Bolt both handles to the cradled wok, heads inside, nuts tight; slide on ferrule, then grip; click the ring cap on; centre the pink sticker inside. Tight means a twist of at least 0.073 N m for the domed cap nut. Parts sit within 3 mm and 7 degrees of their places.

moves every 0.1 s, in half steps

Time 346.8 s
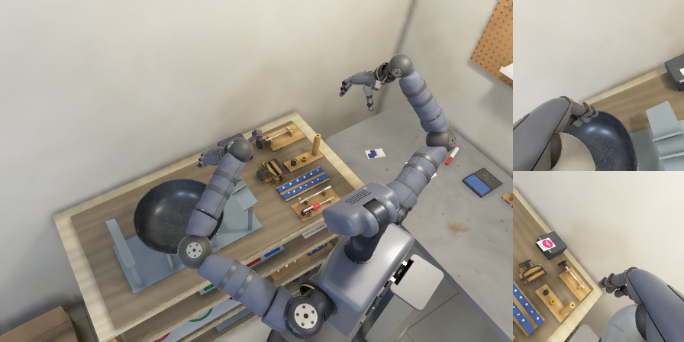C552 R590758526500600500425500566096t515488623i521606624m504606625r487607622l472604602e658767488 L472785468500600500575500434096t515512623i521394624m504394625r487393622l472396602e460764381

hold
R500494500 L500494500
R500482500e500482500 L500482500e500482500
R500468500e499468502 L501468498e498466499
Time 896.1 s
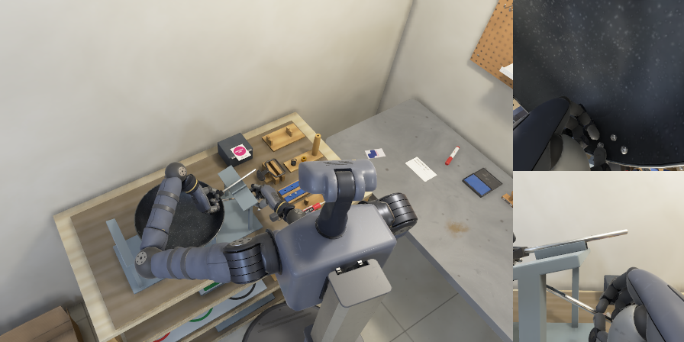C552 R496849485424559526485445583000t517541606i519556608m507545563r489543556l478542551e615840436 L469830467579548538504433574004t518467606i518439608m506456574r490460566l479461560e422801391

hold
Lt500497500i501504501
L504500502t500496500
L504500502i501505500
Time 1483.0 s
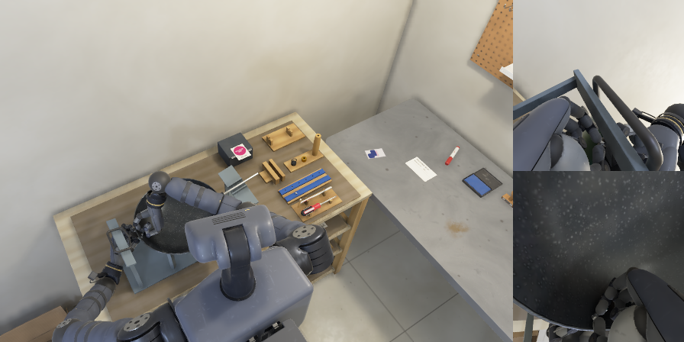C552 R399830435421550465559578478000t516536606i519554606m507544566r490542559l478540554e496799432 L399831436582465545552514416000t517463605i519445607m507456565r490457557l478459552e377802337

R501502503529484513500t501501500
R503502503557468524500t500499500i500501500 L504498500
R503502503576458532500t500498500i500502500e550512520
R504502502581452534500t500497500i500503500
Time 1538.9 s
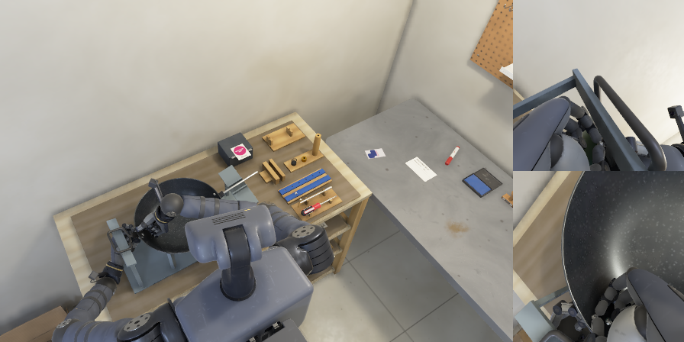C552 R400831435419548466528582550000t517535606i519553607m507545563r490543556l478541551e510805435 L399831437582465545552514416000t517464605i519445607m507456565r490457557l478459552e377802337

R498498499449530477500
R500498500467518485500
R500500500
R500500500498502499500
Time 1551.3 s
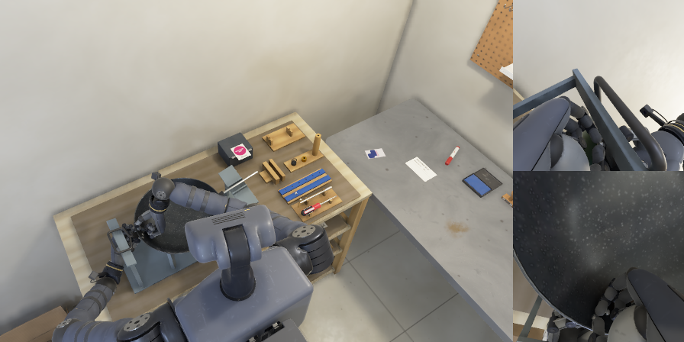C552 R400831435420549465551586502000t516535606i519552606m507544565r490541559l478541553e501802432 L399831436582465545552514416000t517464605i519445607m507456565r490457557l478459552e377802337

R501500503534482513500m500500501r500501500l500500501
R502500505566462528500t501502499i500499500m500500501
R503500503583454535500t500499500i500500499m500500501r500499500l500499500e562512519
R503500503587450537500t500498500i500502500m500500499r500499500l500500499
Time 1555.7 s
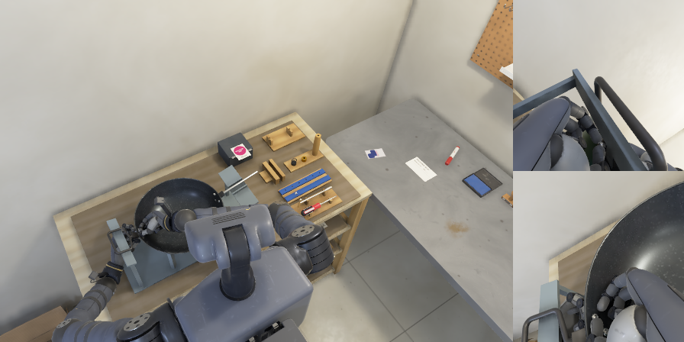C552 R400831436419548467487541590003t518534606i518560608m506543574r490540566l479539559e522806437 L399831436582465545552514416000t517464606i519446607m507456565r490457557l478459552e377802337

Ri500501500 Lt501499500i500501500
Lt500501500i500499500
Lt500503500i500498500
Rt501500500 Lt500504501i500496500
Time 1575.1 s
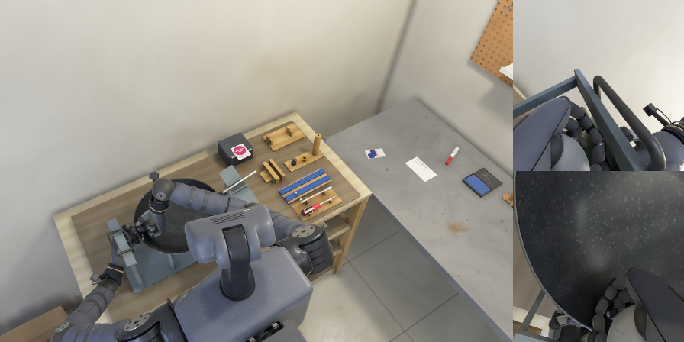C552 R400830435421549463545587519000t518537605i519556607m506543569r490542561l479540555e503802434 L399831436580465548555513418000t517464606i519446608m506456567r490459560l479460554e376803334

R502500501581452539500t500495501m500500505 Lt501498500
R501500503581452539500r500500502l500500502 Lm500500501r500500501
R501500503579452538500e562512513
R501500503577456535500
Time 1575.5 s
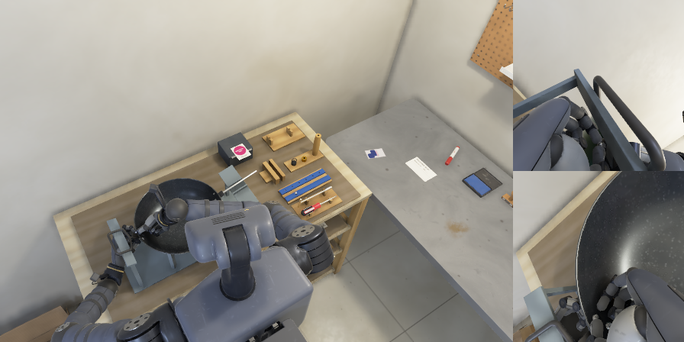C552 R400831435420548463504564577004t518532606i518561608m506543574r490540566l478540557e517805437 L399831436580465548555513418000t517464606i519446608m506457568r490459560l479460554e376803334

R500502500553470524500t500501500l501500502
R498502499523486513500
R496500498506496505500
Rl500499501
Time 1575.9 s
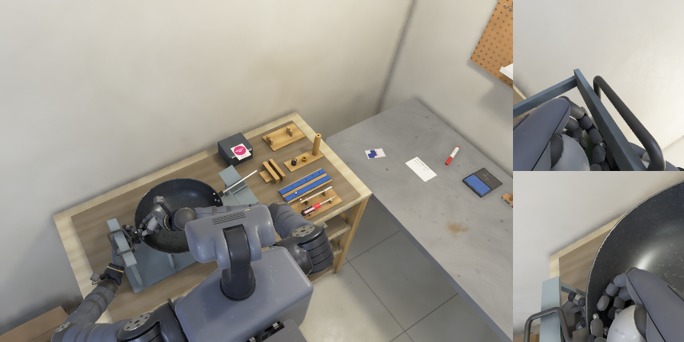C552 R400831435420548464485542589004t518533606i518560607m506543574r490541566l479540559e522806437 L399831436580465548555513418000t517464606i519446608m506457568r490459560l479460554e376803334

R498500499500500500500
Ri499501501
R500500500
hold
R504500502 L500500500t500499500i500501500
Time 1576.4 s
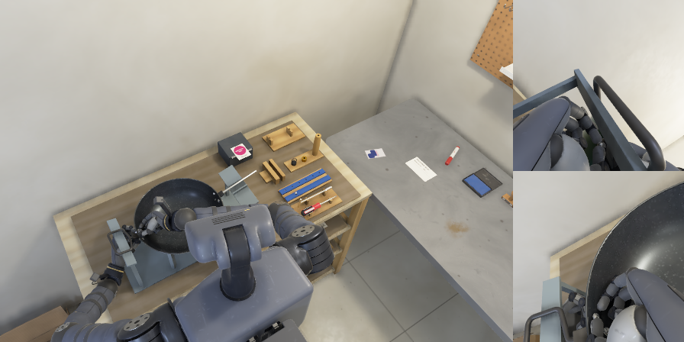C552 R400831435420548464485542590003t518533606i518561608m506543574r490541566l478539560e522806437 L399831436580465548555513418000t517464606i519446608m506457568r490459560l479460554e376803334

R505498502 L498502499t500501500i500499500
R510492507 L493506497t500502500i500498500
R514486508 L486510492t500504500i499496500
R520472509e517484516 L483514488496500500500i499493500m500500502r500500502l500500502
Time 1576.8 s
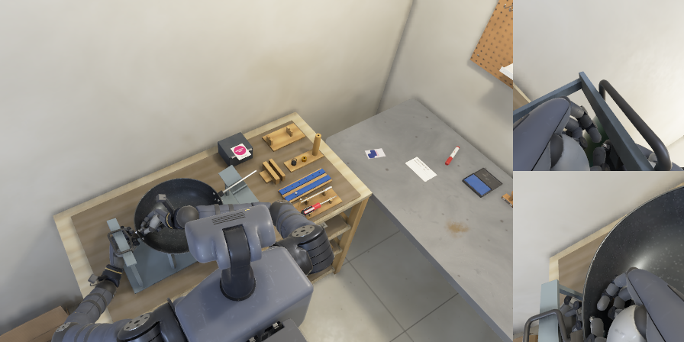C552 R402829436420548464485542589004t518533606i518561608m506543574r490541566l478539560e524806438 L397832435580465548555513417002t517467606i518443608m506457568r490459561l479460554e377803334

R526458510e521478521 L481516485489504500500t500502500m500501503l500501502
R532448512e527476523 L484516482479508502500m500501503r500500502l500501504
R538444513e531476523 L489514482470512504500t501500500i500499500m500500502r500500502
R553438513e546472525 L489514480465514504500m500500502r500500502
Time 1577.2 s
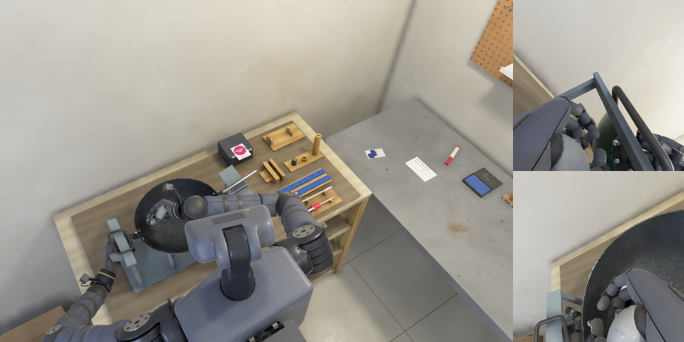C552 R410817439420548464485542590004t518533606i518561608m506543574r490541566l478539560e529801443 L394836431584475548549498413005t517468606i518438608m506457571r490459563l478461558e372798331

R567436513e559468524 L490514478465514504500m500500502r500500502l501500501
R575434514e566464523 L492514479465514504500
R575436514e566462519 L488512479466512507500m500499502r500501501
R561446510e555468514 L472508474469508515500r500501501
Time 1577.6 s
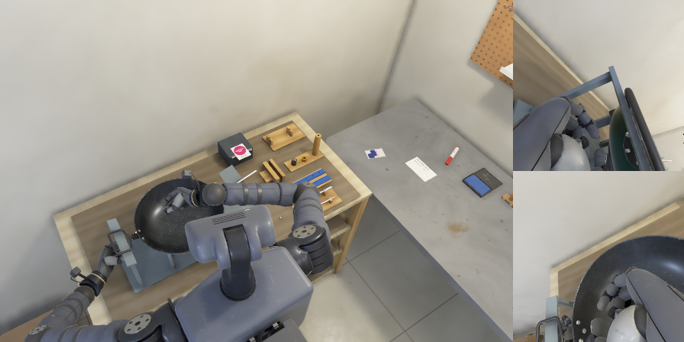C552 R426803442420548464485542590004t518533606i518561608m506543574r490541566l478539560e543793448 L392840426589490545542478412005t518468606i518438608m506457574r490459565l479461559e366788327

R543462506e540474509 L458502468475506522500
R521482503 L442498463479504528500
L434494461479500532500
R500498500 L426486456481498533500
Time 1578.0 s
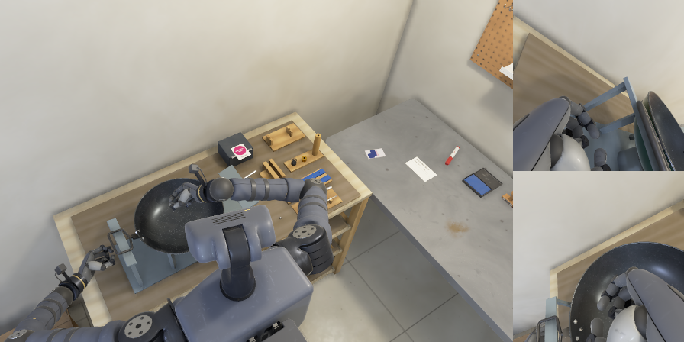C552 R430800443420548464485542589004t518533606i518561608m506543574r490541566l478539560e548790449 L379840418589517543546472416006t518468606i518438608m506457574r490460566l479461559e360776321

L423474457481496533500
L432450476483480532500
R500500500 L446424502489464534500
L454398525494456539500
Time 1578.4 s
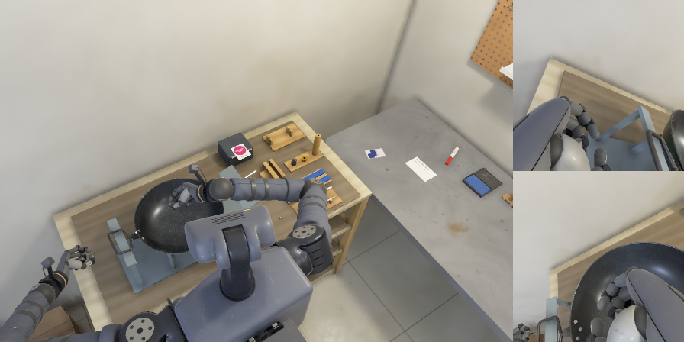C552 R430800443420548464485542589004t518533606i518561608m506543574r490541566l478539560e548790449 L364829415572543555567478430006t518468606i518438608m506457574r490460566l479461559e358761308

L455378541498452543500
Re498500499 L456372548496452544500e501448483
L458378549488456545500
L468408551471468544500
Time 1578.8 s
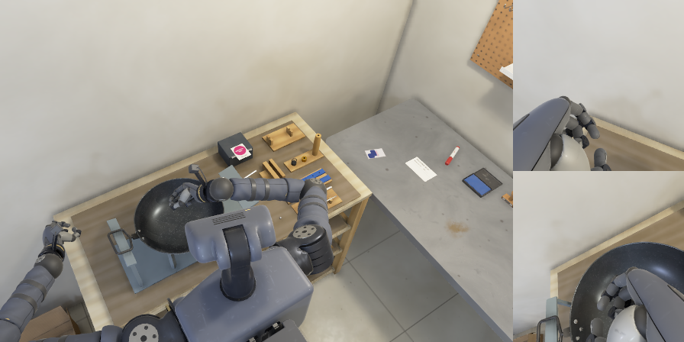C552 R430800442420548464485542589004t518533606i518561608m506543574r490541566l478539560e548790449 L353803425532564569590501457006t518468606i518438608m506457574r490460566l479461559e358749304

L478440554455480541500
L492476551442496537500e504432609
L504500546435508532500e511452612
L510510535433518527500e518464611
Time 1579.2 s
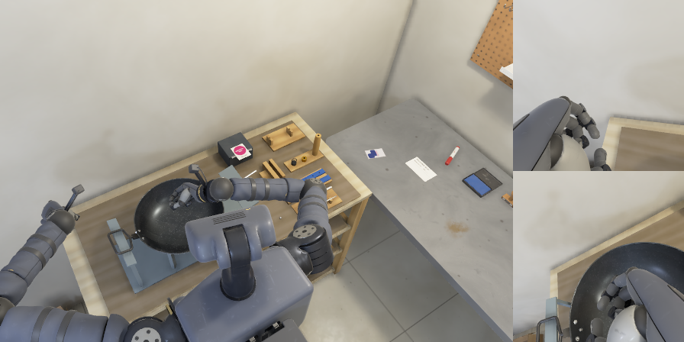C552 R430800443420548464485542589004t518533606i518561608m506543574r490541566l478539560e548790449 L351800434511593535589506455006t518468606i518438608m506457574r490460566l479461559e359736325

L513510525437522524500
L510506518449520521500
L506502511465516515500
L502500505481510507500
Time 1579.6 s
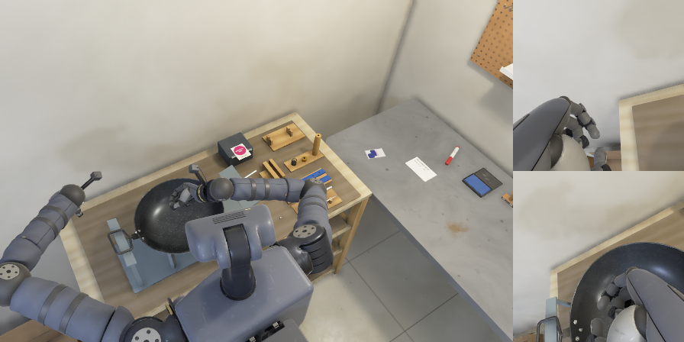C552 R430800443420548464485542589004t518533606i518561608m506543574r490541566l478539560e548790449 L353801436501600501582500442006t518468606i518438608m506457574r490460566l479461559e364730343

hold
hold
hold
hold
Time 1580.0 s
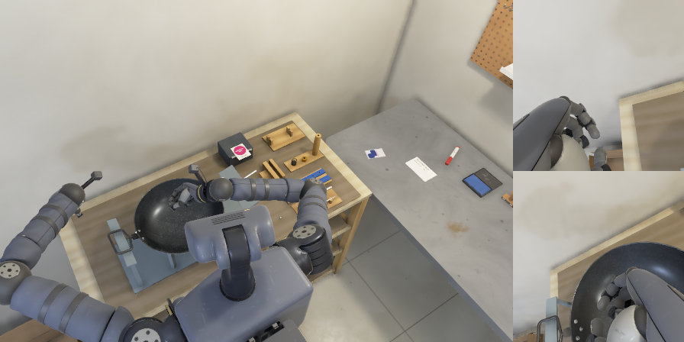C552 R430800443420548464485542589004t518533606i518561608m506543574r490541566l478539560e548790449 L352801436500600500581500442006t518468606i518438608m506457574r490460566l479461559e364730344

hold
R502500501
R501500503
hold
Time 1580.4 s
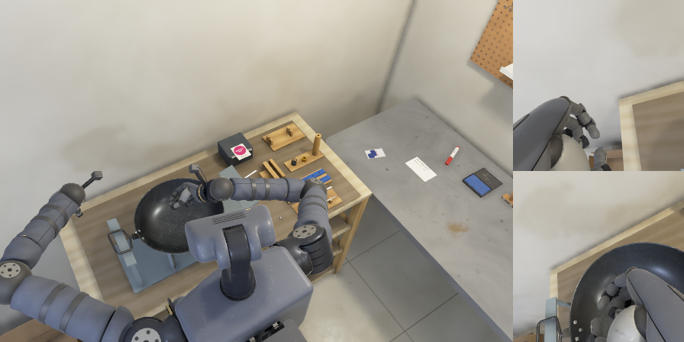C552 R430800443420548464485542589004t518533606i518561608m506543574r490541566l478539560e549790449 L353801436500600500581500442006t518468606i518438608m506457574r490460566l479461559e364730344

hold
hold
B500500498
B500500493
B500500484
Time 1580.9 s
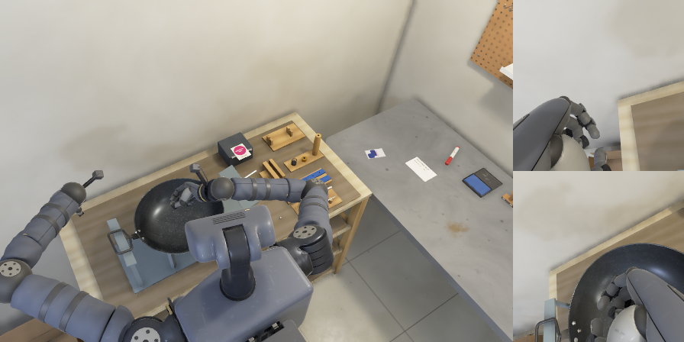C552 R431800444420548465486542590004t518533606i518561608m506543574r490541566l478539560e549790449 L354801438500600500581500441006t518468606i518438608m506457574r490460566l479461559e364730345

B500500475
R504500502 B500500467
L505500502 B500500460
B500500452
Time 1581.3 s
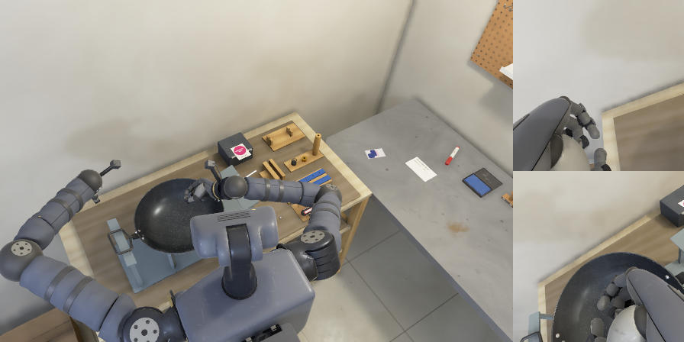C552 R444800450416548474496542591004t518533606i518561608m506543574r490541566l478539560e560790443 L366801453500600500574500432006t518468606i518438608m506457574r490460566l479461559e366730357

L502498501 B500500446
R503500499 B500500440
L502498501499500502500 B500500434
B500500429
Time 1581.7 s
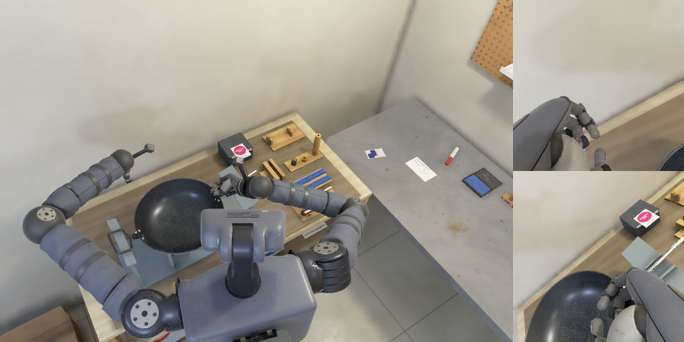C552 R467800458413548490513542590004t518533606i518561608m506543574r490541566l478539560e579790430 L391801475500600500560500420006t518468606i518438608m506457574r490460566l479461559e372730381

R502498501 L502500501 B500500426
B500500423
B500500420
R501500498 B500500418
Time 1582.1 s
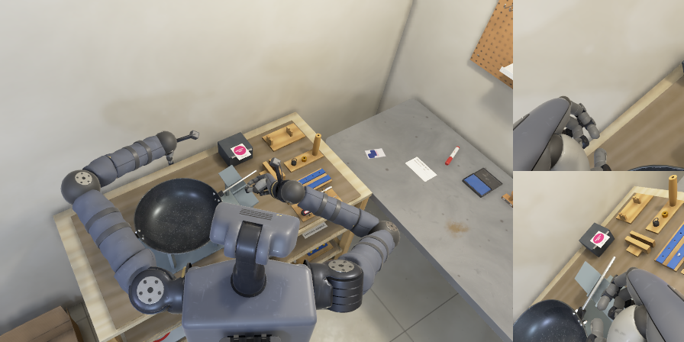C552 R497800462413548511534542584004t518533606i518561608m506543574r490541566l478539560e600790408 L428801496500600500539500408006t518468606i518438608m506457574r490460566l479461559e387730408

L503498499 B500500417
B500500417
B500500418
R499500497500502500500 B500500420
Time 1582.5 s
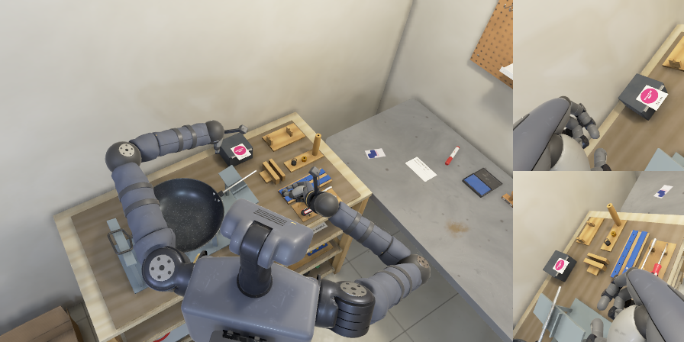C552 R530800457418548532554542573004t518533606i518561608m506543574r490541566l478539560e615790380 L471801508499600500515500401006t518468606i518438608m506457574r490460566l479461559e410730433

L498500499 B500500423
R498498499 B500500427
L498500499 B500500432
B500500437
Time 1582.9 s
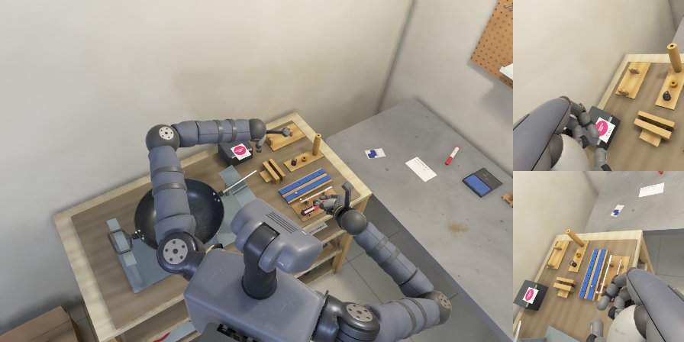C552 R556800447428548549568542559004t518533606i518561608m506543574r490541566l478539560e623790353 L509801510499600500493500400006t518468606i518438608m506457574r490460566l479461559e434730450

B500500442
B500500449
R497500501 B500500456
L496500500 B500500463
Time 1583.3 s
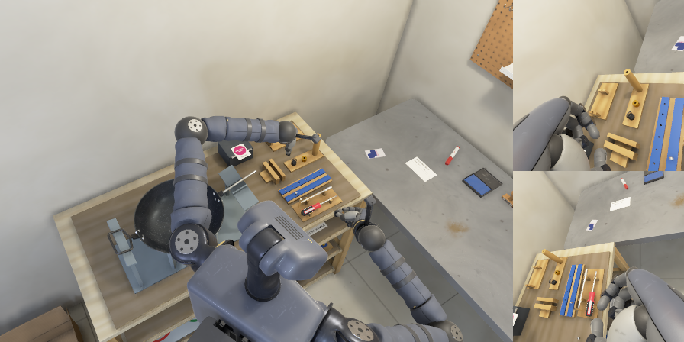C552 R572800437436548560577542549004t518533606i518561608m506543574r490541566l478539560e624790333 L535801506499600500479500402006t518468606i518438608m506457574r490460566l479461559e454730459

B500500471
R497500501500498500500 B500500479
L497498501 B500500487
hold
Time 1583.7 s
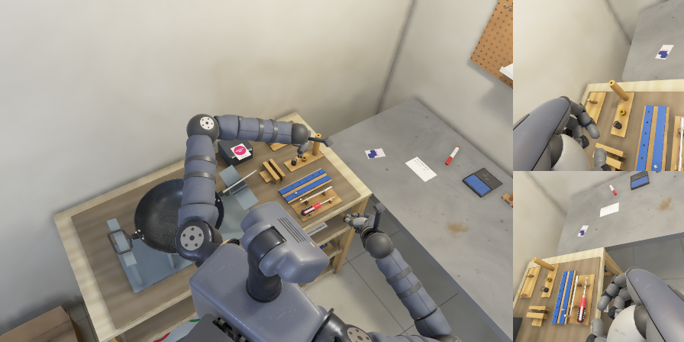C552 R578800433439548563579542545004t518533606i518561608m506543574r490541566l478539560e624790324 L545801503499600500473500404006t518468606i518438608m506457574r490460566l479461559e462730461

L497500501
hold
hold
hold
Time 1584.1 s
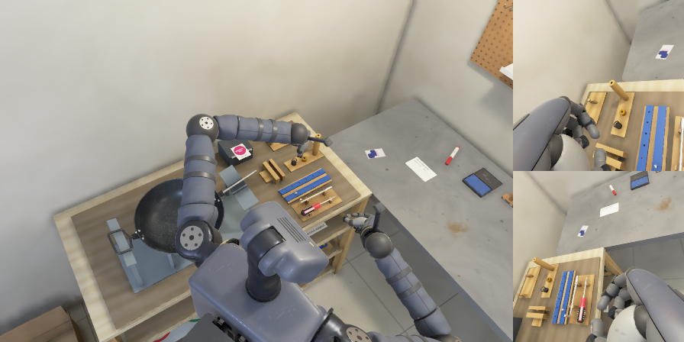C552 R577800433439548563579542545004t518533606i518561608m506543574r490541566l478539560e624790324 L544801504499600500473500404006t518468606i518438608m506457574r490460566l479461559e462730461

L501502498t500501500i500499500
L500520500t500502500i500498500
L500544500
L500570500
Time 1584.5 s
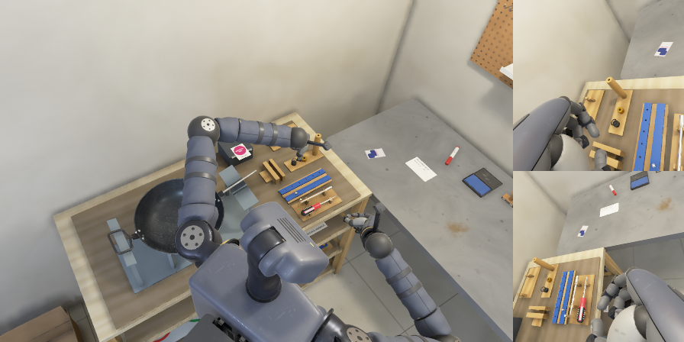C552 R577800433439548563579542545004t518533606i518561608m506543574r490541566l478539560e624790324 L544808504499600500473500404008t518470606i518436608m506457574r490460566l479461559e462732462

L503590499e510558511
L503600499e511562509
L501600498e519554506
L501598498501500498500e523550504
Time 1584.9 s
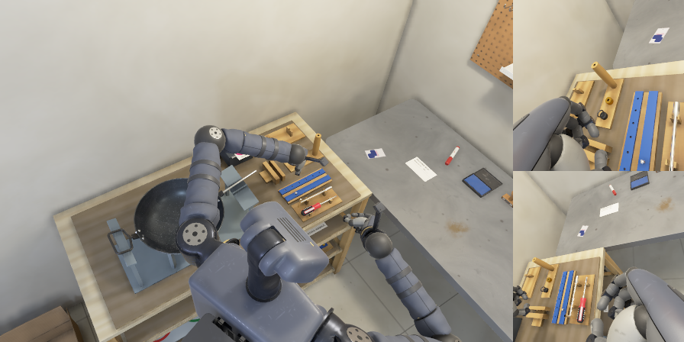C552 R577800433439548563579542545004t518533606i518561608m506543574r490541566l478539560e624790324 L545829503499600500473500404008t518470606i518436608m506457574r490460566l479461559e466744464

L501598498e525554503
L501594498e522554499
L503586499e528550497
L500576500e520546496
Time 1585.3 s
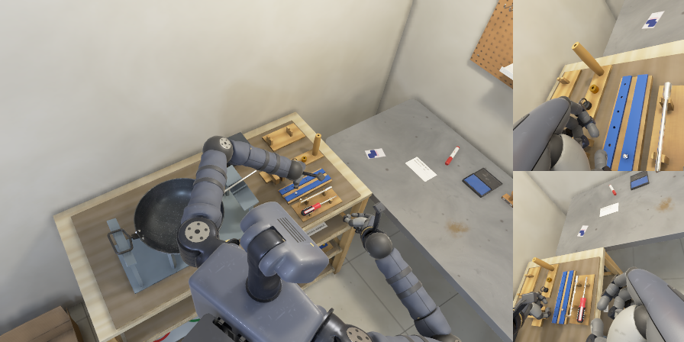C552 R577799433439548563579542545004t518533606i518561608m506543574r490541566l478539560e624790324 L545849503500600500473500404008t518470606i518436608m506457574r490460566l479461559e471756464

L500562500e518538495
L498550499e513530495
L500532500
L498518499
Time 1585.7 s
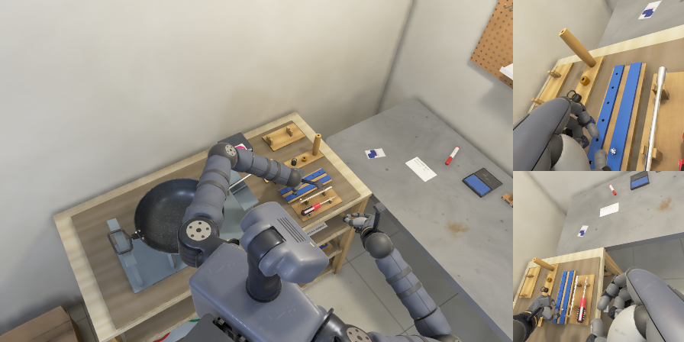C552 R577800433439548563579542545004t518533606i518561608m506543574r490541566l478539560e624790324 L545859503500600500473500404008t518470606i518436608m506457574r490460566l479461559e475762463

hold
hold
hold
L500508500500502500500
L500520500
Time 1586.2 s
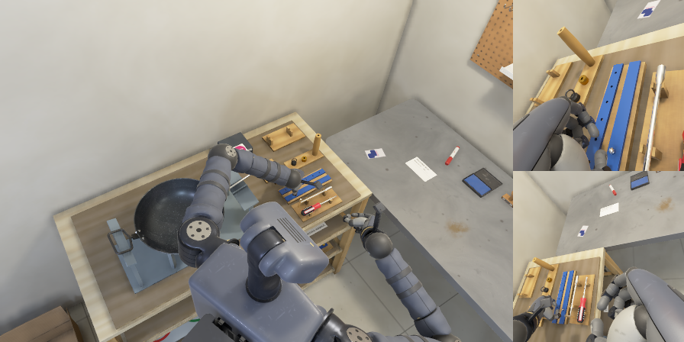C552 R577800433439548563579542545004t518533606i518561608m506543574r490541566l478539560e624790324 L545860503500600500472500404008t518470606i518436608m506457574r490460566l479461559e475763463

L499530502500502500500
L499534502500502500500
L500530500500502500500
L500520500
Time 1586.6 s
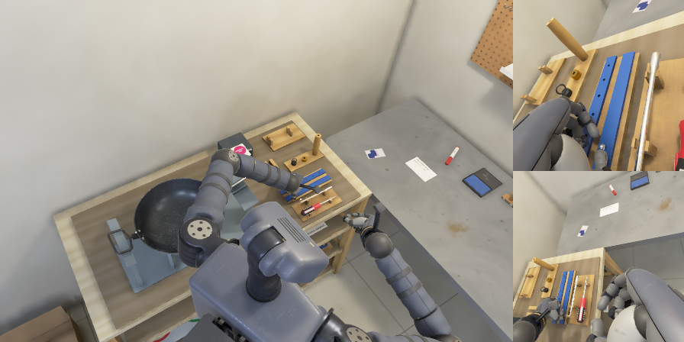C552 R577800433439548563579542545004t518533606i518561608m506543574r490541566l478539560e624790324 L545867504500600500471500404008t518470606i518436608m506457574r490460566l479461559e477768461

L499512502e497518497
L500508500e493516497
hold
hold
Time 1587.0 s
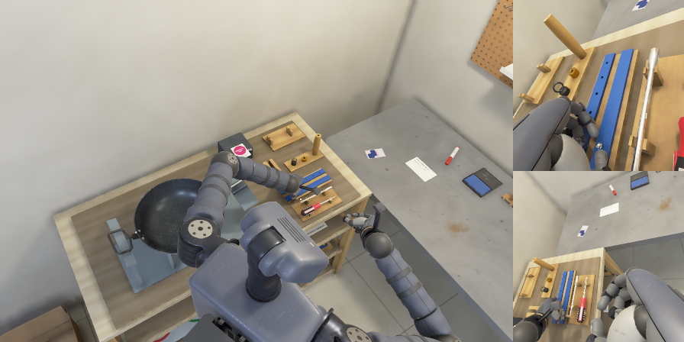C552 R577800433439548563579542545004t518533606i518561608m506543574r490541566l478539560e624790324 L545868504500600500471500404008t518470606i518436608m506457574r490460566l479461559e476771461

hold
hold
hold
L498502499
hold
L500502500
L500502500
Li499499500
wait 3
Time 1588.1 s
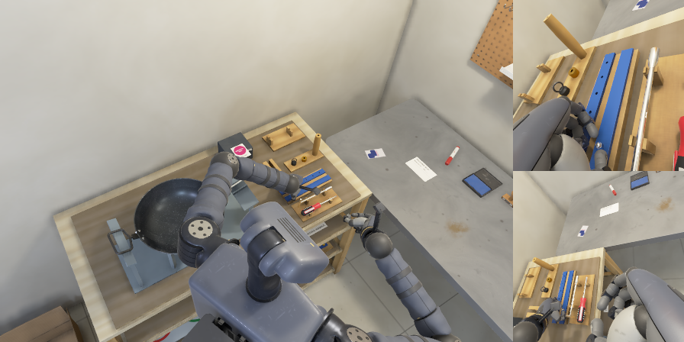C552 R577800433439548563579542545004t518533606i518561608m506543574r490541566l478539560e624790324 L545869504500600500471500404008t518470606i518436607m506457574r490460566l479461559e476771461

Lt500496500i500503500
Lt500495500i501504500
Li501504500
Li501504500
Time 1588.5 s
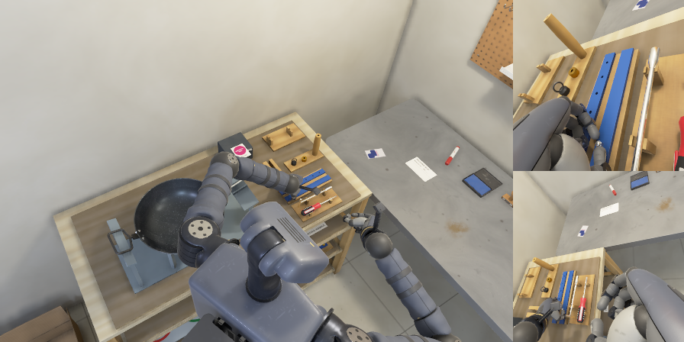C552 R577800433439548563579542545004t518533606i518561608m506543574r490541566l478539560e624790324 L545869504500600500471500404002t518465606i519440607m506457574r490460566l479461559e476771461

Li500504500
Lt500499500i500504501
Lt500498500i500504501
Lt500497500i501504500
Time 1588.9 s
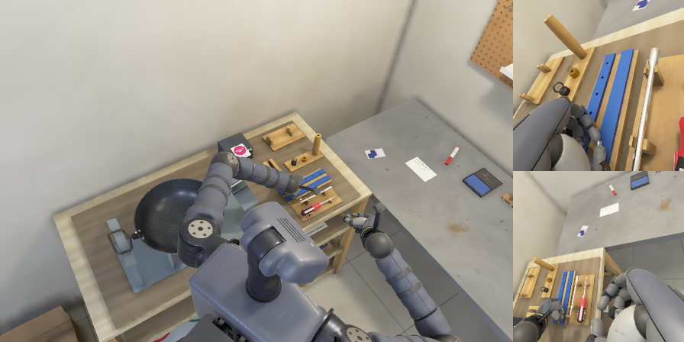C552 R577800433439548563579542545004t518533606i518561608m506543574r490541566l478539560e624790324 L545868504500600500471500404000t518464607i519444608m506457574r490460566l479461559e476771461

Lt500501499i500501499
Lt500499498i500502498m500500498r500500498l500500499
Lm500500497r500500497l500500498
Lt500497499i500502500m500500497l500500497
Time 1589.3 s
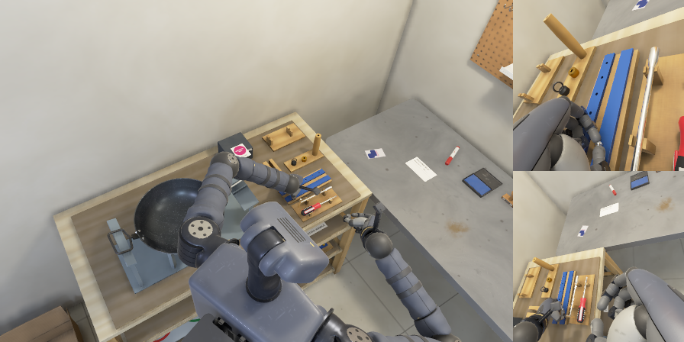C552 R577800433439548563579542545004t518533606i518561608m506543574r490541566l478539560e624790324 L545869504500600500471500404000t518464605i519445607m506456572r490460564l479461558e476771461

Lm500500497r500500497
Lm500500497l501499498
Lm500500497r500499498
Ll500499499
L499498502
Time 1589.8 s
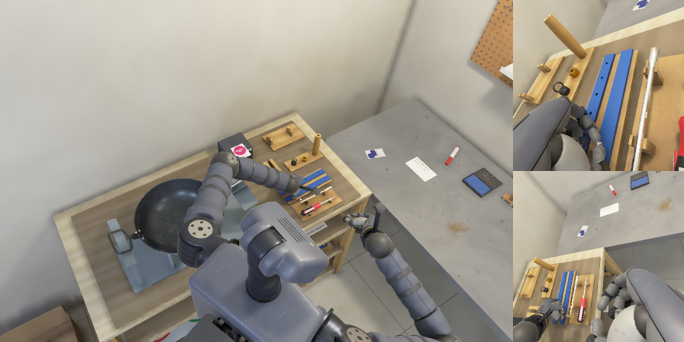C552 R577800433439548563579542545004t518533606i518561608m506543574r490541566l478539560e624790324 L545868503500600500471500404000t517464606i519445608m506456568r490459561l479460555e476771461

L500496500
L500494500
L500492500
Li501502499
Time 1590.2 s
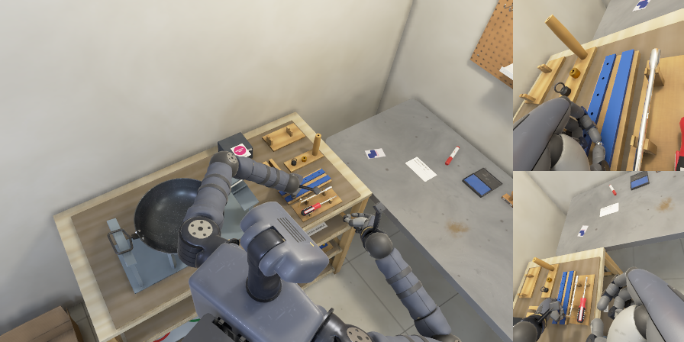C552 R577800433439548563579542545004t518533606i518561608m506543574r490541566l478539560e624790324 L544868504500600500471500404000t517464606i519444608m506456568r490459561l478460555e475770461

hold
hold
hold
hold
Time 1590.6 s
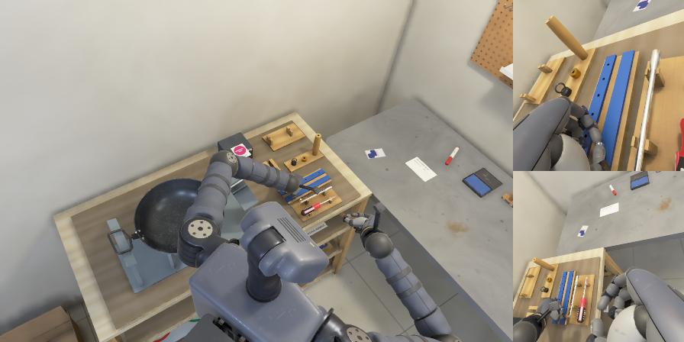C552 R577800433439548563579542545004t518533606i518561608m506543574r490541566l478539560e624790324 L544867504500600500471500404000t517464606i519445608m506456568r490459561l478460555e475770461

hold
L503500499
hold
L500500500
hold
L500496500
